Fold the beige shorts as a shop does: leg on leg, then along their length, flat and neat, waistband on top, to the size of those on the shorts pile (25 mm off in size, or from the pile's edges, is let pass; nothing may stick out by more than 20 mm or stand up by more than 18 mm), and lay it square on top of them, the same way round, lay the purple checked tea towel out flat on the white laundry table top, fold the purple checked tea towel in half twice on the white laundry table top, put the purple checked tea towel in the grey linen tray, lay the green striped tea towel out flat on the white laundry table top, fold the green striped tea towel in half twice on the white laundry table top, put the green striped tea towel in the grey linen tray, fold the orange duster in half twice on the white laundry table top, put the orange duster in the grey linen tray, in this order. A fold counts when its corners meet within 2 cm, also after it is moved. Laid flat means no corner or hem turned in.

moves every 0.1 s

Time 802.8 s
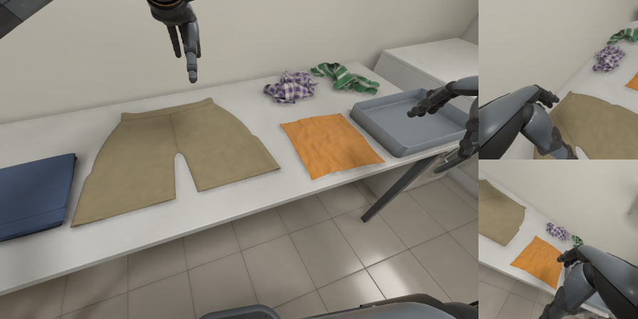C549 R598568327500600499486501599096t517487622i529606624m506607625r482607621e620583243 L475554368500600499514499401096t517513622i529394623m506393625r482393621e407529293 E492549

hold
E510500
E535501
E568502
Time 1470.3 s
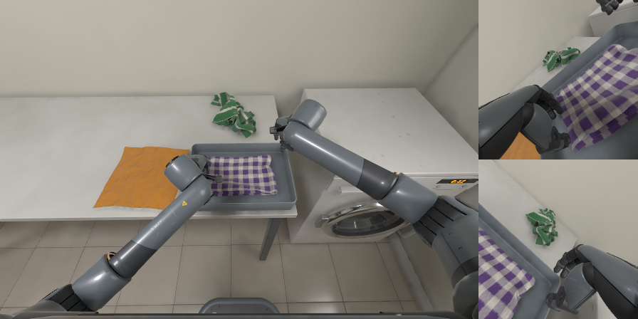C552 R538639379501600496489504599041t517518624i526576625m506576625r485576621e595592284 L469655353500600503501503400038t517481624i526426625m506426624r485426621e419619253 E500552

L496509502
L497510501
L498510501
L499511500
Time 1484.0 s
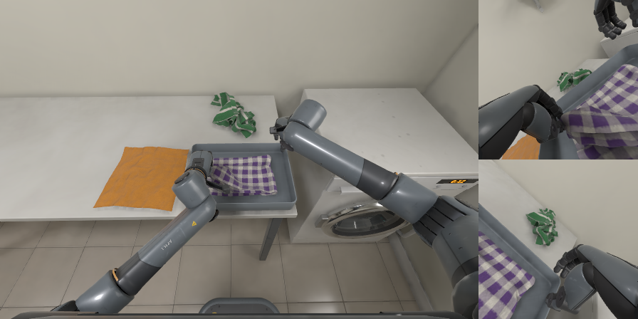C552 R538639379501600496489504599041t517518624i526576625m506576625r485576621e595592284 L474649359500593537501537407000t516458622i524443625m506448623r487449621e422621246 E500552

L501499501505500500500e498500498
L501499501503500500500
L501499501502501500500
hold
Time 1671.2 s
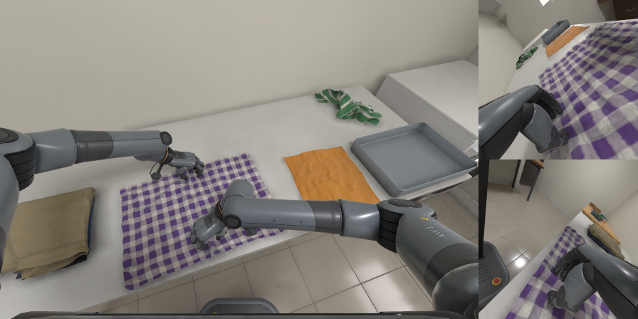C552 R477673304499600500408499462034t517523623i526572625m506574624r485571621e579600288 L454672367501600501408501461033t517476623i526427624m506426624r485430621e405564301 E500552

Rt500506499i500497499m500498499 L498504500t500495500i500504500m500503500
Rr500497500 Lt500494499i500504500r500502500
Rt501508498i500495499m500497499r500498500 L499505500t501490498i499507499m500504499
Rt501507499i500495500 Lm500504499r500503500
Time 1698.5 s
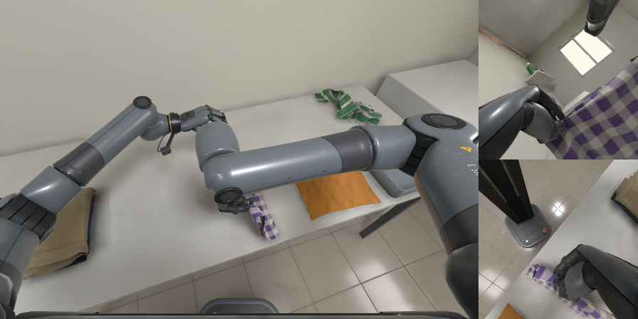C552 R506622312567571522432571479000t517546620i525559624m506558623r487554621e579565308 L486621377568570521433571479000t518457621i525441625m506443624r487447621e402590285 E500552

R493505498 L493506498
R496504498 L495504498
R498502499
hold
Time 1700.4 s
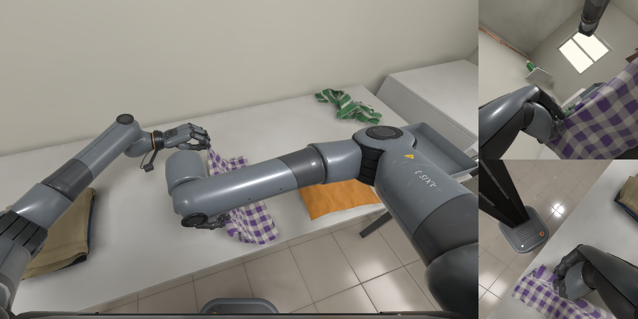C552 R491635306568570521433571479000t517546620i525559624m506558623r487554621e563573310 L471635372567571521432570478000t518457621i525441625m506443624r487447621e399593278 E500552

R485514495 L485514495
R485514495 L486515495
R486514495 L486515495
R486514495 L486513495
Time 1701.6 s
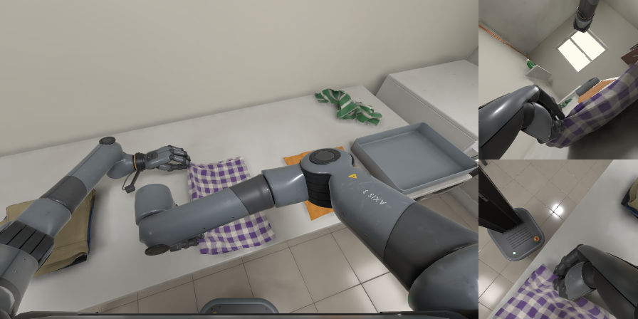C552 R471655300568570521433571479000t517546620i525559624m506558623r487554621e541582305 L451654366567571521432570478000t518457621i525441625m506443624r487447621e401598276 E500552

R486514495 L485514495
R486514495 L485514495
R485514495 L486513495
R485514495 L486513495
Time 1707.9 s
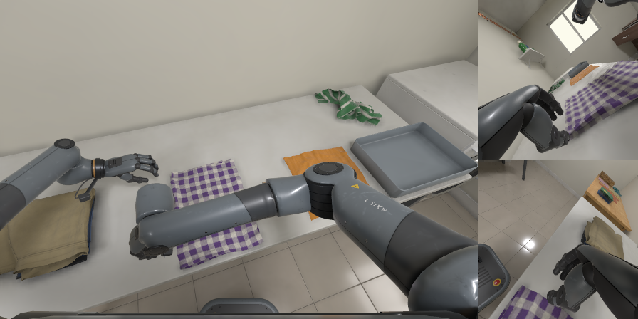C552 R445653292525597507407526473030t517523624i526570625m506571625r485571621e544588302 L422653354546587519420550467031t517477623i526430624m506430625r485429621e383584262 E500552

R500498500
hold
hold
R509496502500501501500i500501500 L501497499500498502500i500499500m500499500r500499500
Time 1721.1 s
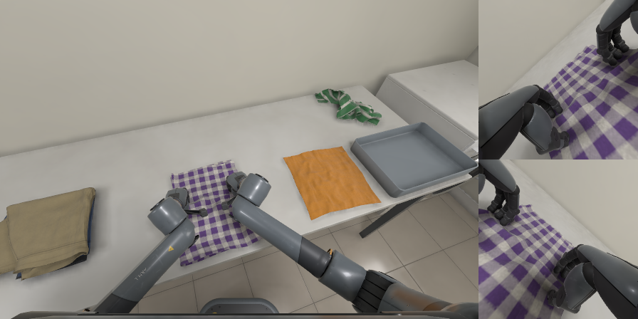C552 R496673346499600500461500592033t517524622i526573624m506575624r485573621e569620259 L454672332500600501522501402037t517478623i526426624m506424624r485427621e416618229 E500552

Rt500500501r500496500 L499504500t500499500r500503500
Rt500499501r500496500 Lr500503500
Rm500498500 Lt500501500
Rt500498500m500499500 Lm500501501
Rt500496500i500501500m500500501r500502500 Lt500502501i500500501r500498500
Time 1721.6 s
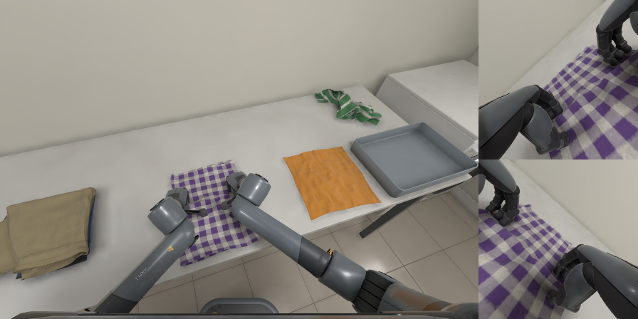C552 R496673346499600500461500592031t517524623i526572624m506572624r486568621e568620259 L454672332500600501522501402036t517478623i526426624m506426624r485430621e416618229 E500552

Rt500495500i500502500m500502500r499506500 Lt500503501m500500501r500495500
Rt500494501i500503500m500503500r499507500 Lt500503501i500499500m500499500
Lt500503501i500498500r500496500
Rt499495501i500503501m500503501 Lt500503500
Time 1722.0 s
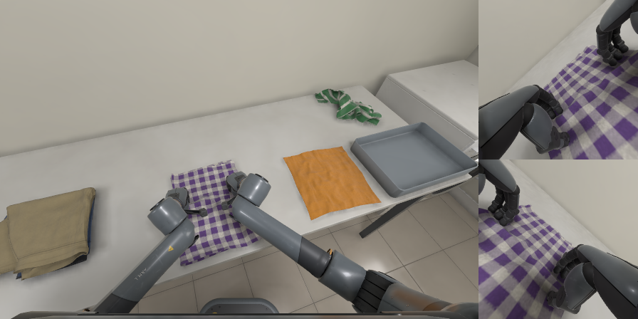C552 R496673346499600500461500592036t517522623i526574624m506575624r485575621e568621259 L454672333500600501522501402037t517479623i526426625m506425624r485425621e416618229 E500552

Rt499496501i500501501m500500501r500499500 Lt500502500i500500501m500501500r500501500
Li500501500
Rt500499500m500501500r500496500 Lt500500501m500499500r500505500
Rt500506499i500496499m500499499r501494500 Lt500494500i500503500m500501500r500505500
Rt501511498i500494498m500497499 Lt501489498i500505499m500502499
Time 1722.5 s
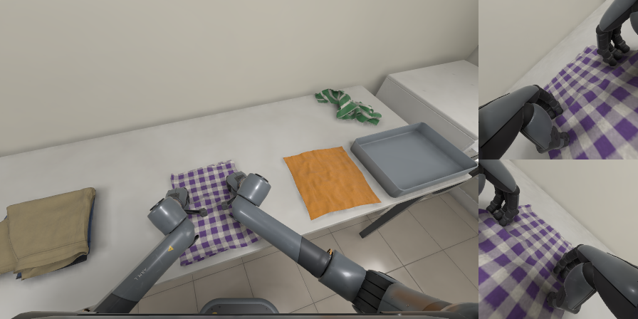C552 R496673346499600500461499592035t517522623i526573625m506574624r485570621e568621259 L454672332500600501522501402035t517478624i526427625m506426624r485430621e416618229 E500552

Rt501513498i499493498 L499504500t501487498i499507499m500504500r500503500
Rt502515497i499492499m500496500 Lt501487497i499508498m500505499r500503500
Rt501511498i499493500m500496500r500499500 Lt501493499
Rt501509498i499493499m500496500r500498500 Lt500495499i500505500m500503500r500503500
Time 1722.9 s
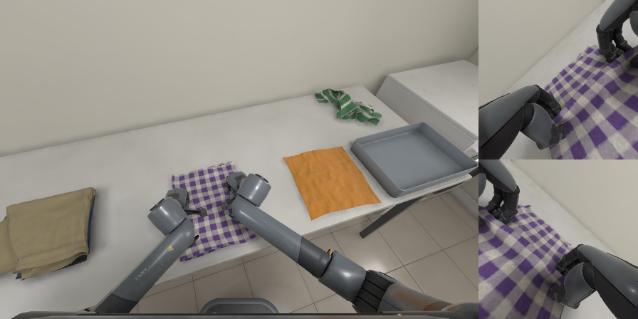C552 R496673346499600500461499592013t518537620i525564623m506569623r486568621e569621259 L454672332500600501522501402015t518465621i525435623m506431623r486433621e416618228 E500552

Rt500504499m500497500r500496500 L500504499t500499500i500502500r500503500
Rt500500501i500498500r500496500 Lt500501501m500502501r500503500
R501505499t499496502i500501501m500499501r500496500 Lt500503501r500503500
Rt499494502i500502501 Lt500504501i500499501
R502506499t499494502i500502501r500497500 Lt499504501r500502500
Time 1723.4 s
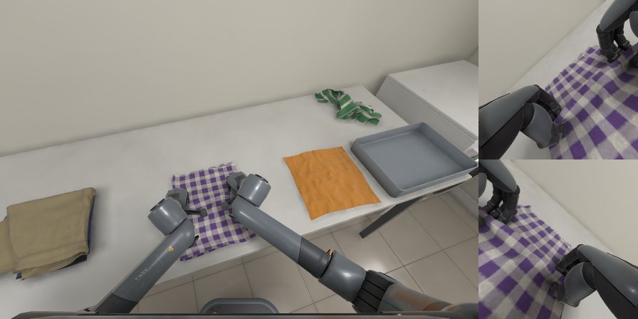C552 R496673346499600501461499592010t518537621i525562623m506566623r486563621e568621259 L454672333500600502522502402014t518465622i525436623m506433624r486437621e416619228 E500552

Rr500499500 L500505499t499504501
Rt499493502i500504501m500501501r500502500 Lt499505501i500498501r500499500
Rt499493502m500500501r500504500 Lt500503501m500499500r500499500
R501506500t499492502 Lt500499500i500500501m500501500r500501500
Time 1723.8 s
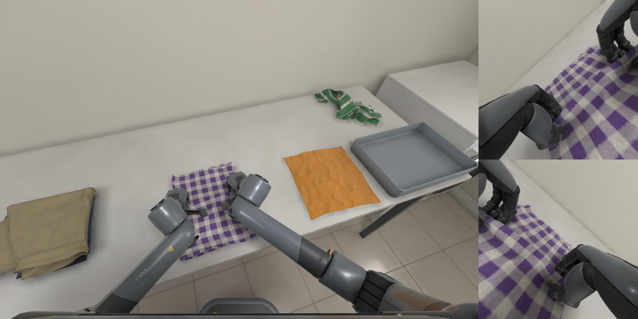C552 R496673346499600501461499592013t517535622i525563624m506566624r486564621e569621259 L454672333500600502522502402017t517468622i525436624m506433624r486437621e416619229 E500552

Rt500495502i500503501m500502501r500499500 Lt501494499i500502500
R502506499t500500501i500500501m500501500r500497500 L500504500t501490498i500505499m500503500
R502506499t501504499i500498500m500499500
Rt501506498i500496499r500497500 Lt500495499m500503500r500501500
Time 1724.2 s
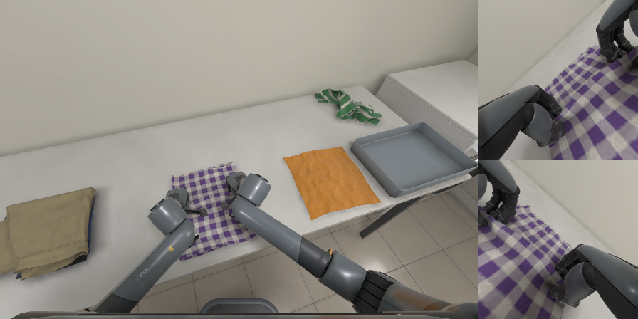C552 R496673346499600500461499592014t517534623i525564624m506566624r486563621e569621259 L454672333500600502522501402007t518461621i525439623m506436624r486438621e416619229 E500552

Rt501508498i500494499m500497500 L499504499t500497500i500502500m500502500r500502500
R501505499 Lm500502500
Rt501510497i500494498m500497499 L499505499t500495499i500504500m500502500r500502500
Rt501509497i500494498m500497499r500498500 Li500504499m500503499r500502500
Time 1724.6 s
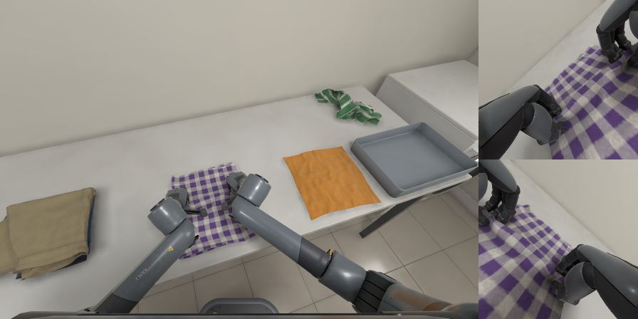C552 R496673346499600501461499592003t518542621i525559623m506563623r486561621e568621259 L454672333500600502522502402004t518459621i525440623m506438624r486440621e416618228 E500552

R502505499t501509496i500494498m500496499 Lt501494498i500505499r500503500
R501505500 L499504499m500503500
R501506500
Rt501508497 L499505499t500496499
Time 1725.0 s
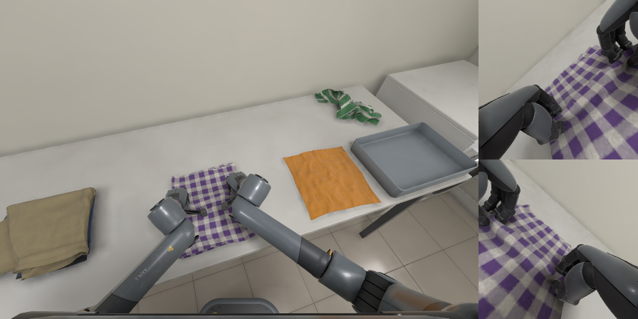C552 R496673346499600501461499592001t518542620i525559623m506561623r486559621e568621259 L454672333500600502522502402002t518459621i525441624m506440624r487443621e416619229 E500552

Rt501514494i499491497m500497499 Lt501492497i499506498m500503499r500501500
Rt501515494m500496499r500499500
Rt502517493i499489497m500495499 Lt501487495i499510497m500505498
Rt502518492i499489496 Lt502485494
Ri499488496m500494498r500499500 Lt502481492i499513496m500506498
Rt502519491i499487495r500498500 Lt503480491i499513495m500507498r500501500
R502505500 Li499514495
L499504499t503479490m500508497r500502499
R501506500
Li499515494
L499505500r500501500
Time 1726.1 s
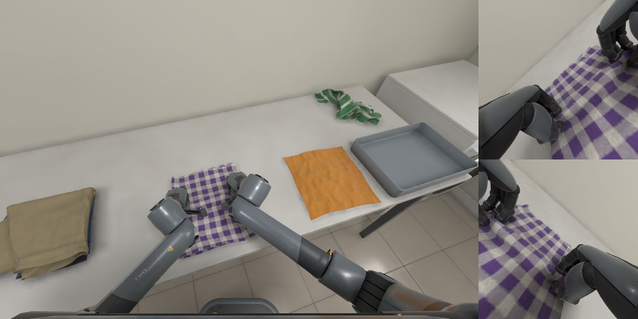C552 R496673346499600501461499592001t518542621i525559623m506560623r487557621e568621259 L454672333500600502522502402000t517458621i525441624m506440624r487445621e416618229 E500552

hold
hold
R501500500 L499499499
R501493500 L499492499
R501483500499501499500 L499483501499500501500
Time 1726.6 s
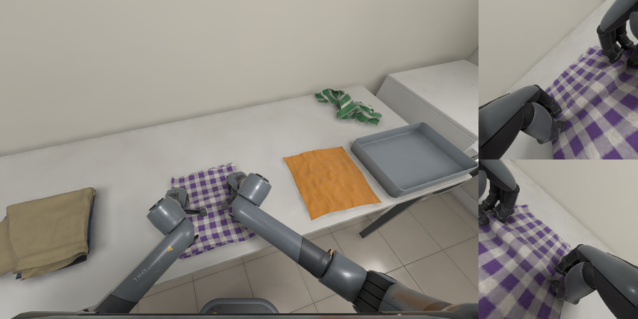C552 R496672345500600500461500592000t518543621i525559624m506559623r487557621e569620258 L454670332500600501522501402000t518458621i525442624m506441624r487445621e416618228 E500552

R501475500m500495498 L500476500
R501473500500500499500 L500473500499500500500
R500473501 L500473501
R499474502501500500500 L499473502501500501500
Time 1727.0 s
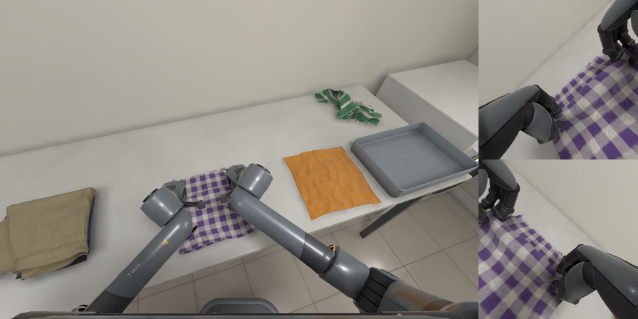C552 R497660345501600500462501592000t518543621i525559624m506559623r487557621e569620260 L453659332500600500522500402000t518458621i525442624m506441624r487445621e415618229 E500552

R499473503503500501500 L499473503503500501500
R499472504504500502500 L499472504504500501500e495499505
R498471506504500502500 L498472505504500501500e495499507
R498472508504500502500 L498472507504500501500e497499508
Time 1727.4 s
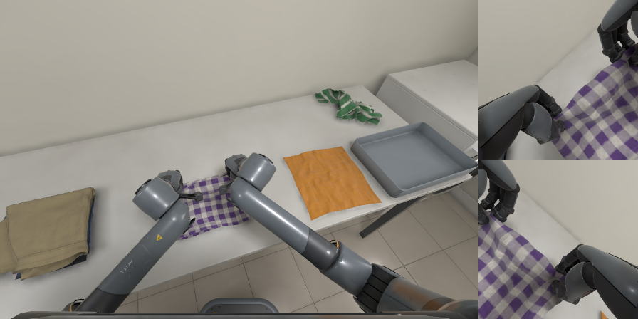C552 R496648347498600505462495592000t518543621i525559624m506559623r487557621e570619262 L453647334498600505522506403000t518458621i525442624m506441624r487445621e413618231 E500552

R497474508504500501500 L497474509504500501500
R497477509504500501500 L497477510504500501500
R497479510504500502500 L496479510504500501500
R497483510505500503500 L497482510506500502500
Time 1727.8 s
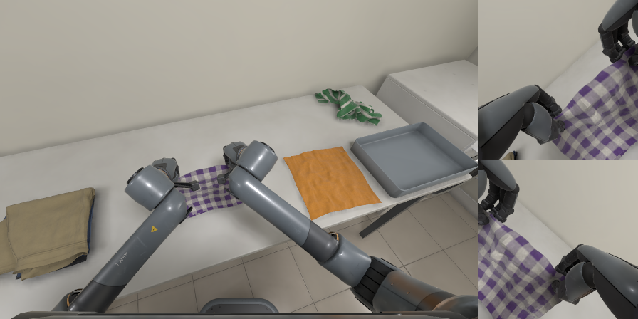C552 R495637351496599511462488592000t518543621i525559624m506559623r487557621e569618265 L451636338497599512521512403000t518458621i525442624m506440624r487445621e413618235 E500552

R496485511507500503500 L497486511508500502500
R496486513509500503500 L496487513509500502500
R496488514509500504500 L495488514509500502500
R495490516509500504500 L494489516510500502500
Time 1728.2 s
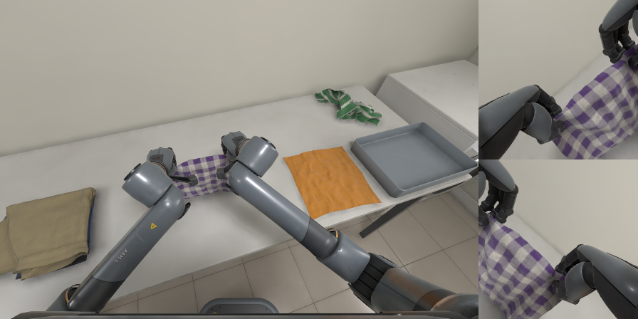C552 R493631358491597523463475590000t518543621i525559624m506559623r487556621e568618266 L449630344494597524521525405000t518458621i525442624m506440624r487445621e412617236 E500552

R494491518509500504500 L494490518510500502500
R494491519510500504500 L494492519510500503500
R494492520509500504500e498498505 L494493519510500503500
R494494520509500504500e497498506 L493495520509500502500
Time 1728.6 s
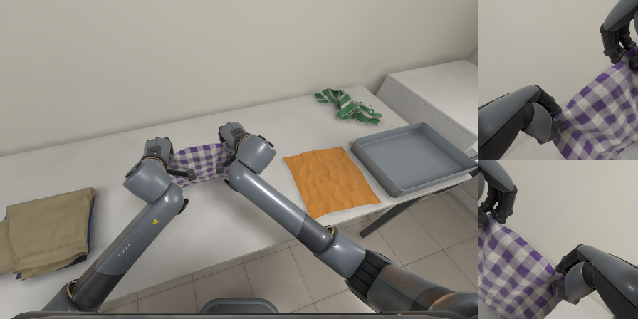C552 R490628365486593535465463586000t518543620i525560624m506559623r487556621e567617268 L447626352491593537520538410000t518458621i525441624m506440624r487445621e411617238 E500552

R494496520509500504500 L493496520509500502500
R494497520509500504500 L493497520510500502500
R494497521509500504500 L493497521510500502500
R493498522509500504500e493497508 L493498522509500502500e499499509
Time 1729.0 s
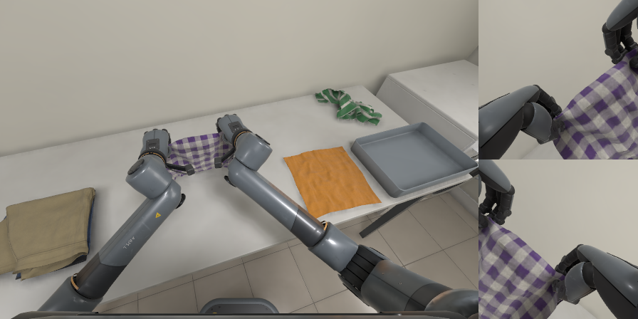C552 R487625376480586548468448579000t518543620i525560624m506559623r487556621e563617270 L444624363488585551519552417000t518458621i525441624m506440624r487445621e412617241 E500552

R493498524509500503500e496494513 L493498523509501502500
R493499525509500503500i499486495e495493514 L492499524509501502500
R493499524508500504500e491494512 L492499524509500502500
R493500522507500504500e489495510 L492500523508500502500
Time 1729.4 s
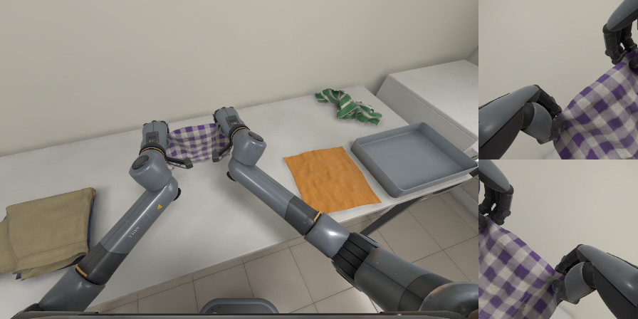C552 R483624387476578558470437572000t518543620i525560624m506559623r487556621e561614276 L440623374485577562516563424000t518457621i525441624m506440624r487445621e412617246 E500552

R494500519507500503500m500494498e488496509 L493500519507500501500
R496500515506500502500e489497506 L495500515506500501500
R497499510e491498504 L497500510504500501500
R499500505501500501500t503519492r500499500e496499502 L499500505
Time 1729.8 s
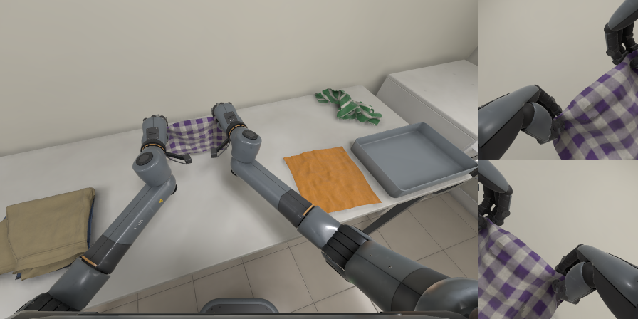C552 R481624394474572564472431567000t518543620i525560624m506559623r487556621e556612279 L438623381484572568515570430000t518457621i525441624m506440624r487445621e414617250 E500552

R500500501501500501500e499500500
hold
R500499499t503519491i499484494m500493498r500499500
hold
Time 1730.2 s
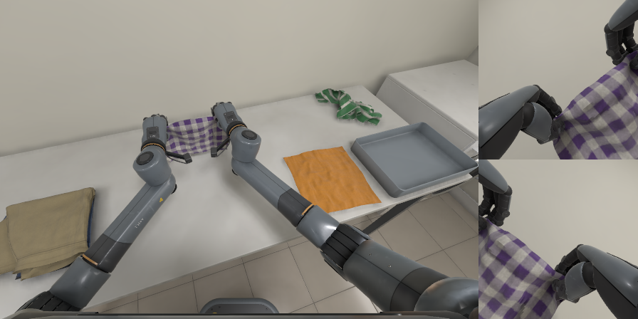C552 R481624395474571565473430566000t518544621i525560624m506560624r487556621e556612279 L438623382484571568515570430000t518457621i525441624m506440624r487445621e414617250 E500552

Rm500493497
Rt503520491m500493497
Rr500499500
hold
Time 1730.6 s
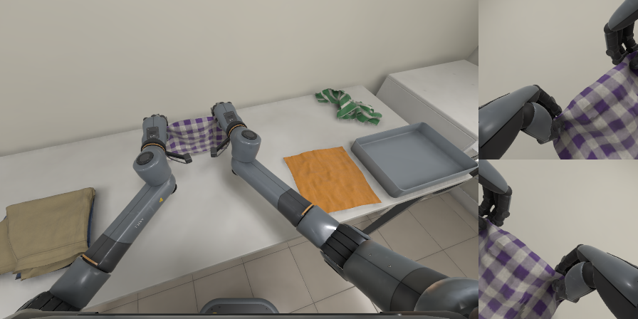C552 R481624395474571565473430566000t518544621i525560625m506559624r487555621e556612279 L438623382484571568515570430000t518457621i525441624m506440624r487445621e414617250 E500552

Ri499483493
Rm500492497
hold
hold
hold
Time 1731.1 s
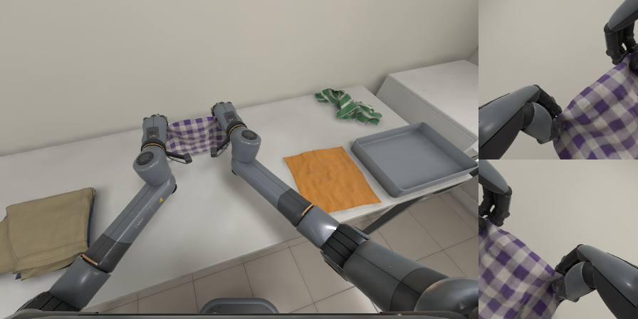C552 R481624395474571565473430566000t518544621i525560625m506559624r487554621e556612279 L438623382484571568515570430000t518457621i525441624m506440624r487445621e414617250 E500552

hold
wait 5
R501503498 L500503498
R501507496e503501497 L501506495
R502511493e507501497 L502510492501500500500
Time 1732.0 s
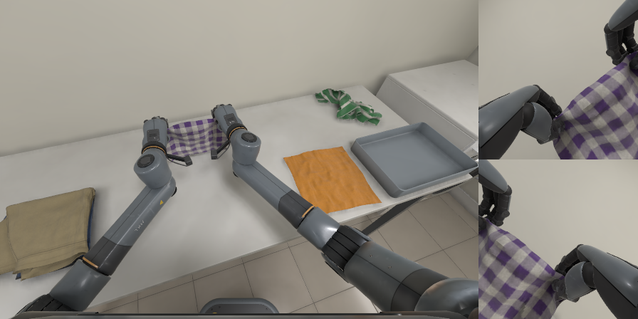C552 R481626394474571565473430566000t518544621i525560625m506559624r487554621e556613278 L438625380484571568515570430000t518457621i525441624m506440624r487445621e414618249 E500552

R503512490501499500500e510502496 L503512490
R503512488e512503495 L504511489
R504509488e513502496 L504509488501500499500
R504507487e511503494 L504507487
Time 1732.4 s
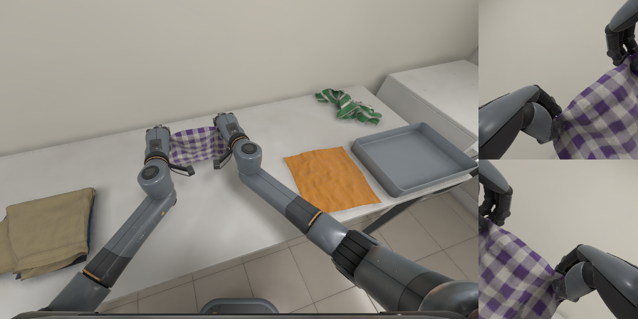C552 R483631389473571565473429565000t518544621i525560625m506559624r487554621e561614276 L440630375484571569516571431000t518457621i525441624m506440624r487445621e415619244 E500552

R504506486e509504490 L504506486
R504504485e508505488 L505505485
R505504484e508506487 L506503484
R506504484e509506487 L506503483
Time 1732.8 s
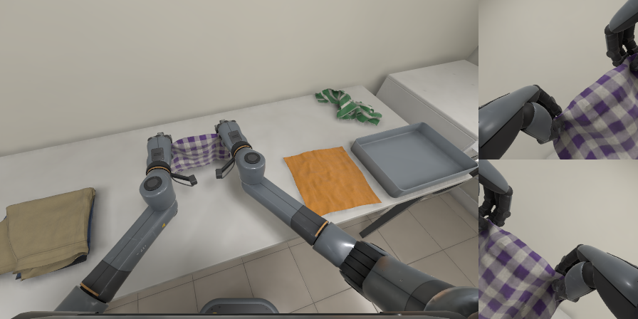C552 R485633382473571565473429565000t518544621i525560625m506559624r487554621e565616271 L442632369485570569516571431000t518457621i525441624m506440624r487445621e416619238 E500552

R506504484e509505487 L505504484
R505504484e508504487 L505505485
R504505484e507504487 L505505485
R505506485 L505505485
